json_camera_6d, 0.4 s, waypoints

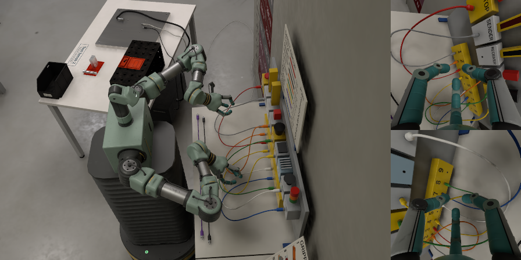R 190 218 1807, 77 53 35, -57 33 75, 28, tips 0 -22 147, 19 11 146, -19 11 147. L 170 -117 1958, 75 19 63, 56 -68 -47, 28, tips 0 22 147, 19 -11 147, -19 -11 147. Base. Camera 2553, -11 -61 -78
{"right": {"position": [0.190, 0.218, 1.807], "rotation": [-0.284, 0.777, -0.562, -0.574, 0.333, 0.749], "gripper": 0.028, "thumb": [0.000, -0.022, 0.147], "index": [0.019, 0.011, 0.146], "middle": [-0.019, 0.011, 0.147]}, "left": {"position": [0.170, -0.117, 1.958], "rotation": [-0.340, -0.710, 0.616, 0.563, -0.679, -0.471], "gripper": 0.028, "thumb": [0.000, 0.022, 0.147], "index": [0.019, -0.011, 0.147], "middle": [-0.019, -0.011, 0.147]}, "base": [0.000, 0.000, 0.000]}

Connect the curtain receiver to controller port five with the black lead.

{"right": {"position": [0.134, 0.320, 1.765], "rotation": [-0.693, 0.607, -0.389, -0.417, 0.103, 0.903], "gripper": 0.028, "thumb": [0.000, -0.023, 0.147], "index": [0.019, 0.012, 0.146], "middle": [-0.019, 0.011, 0.147]}, "left": {"position": [0.123, -0.146, 2.070], "rotation": [-0.731, -0.487, 0.478, 0.392, -0.873, -0.290], "gripper": 0.028, "thumb": [0.000, 0.023, 0.147], "index": [0.019, -0.011, 0.147], "middle": [-0.019, -0.011, 0.147]}, "base": [0.000, 0.000, 0.000]}
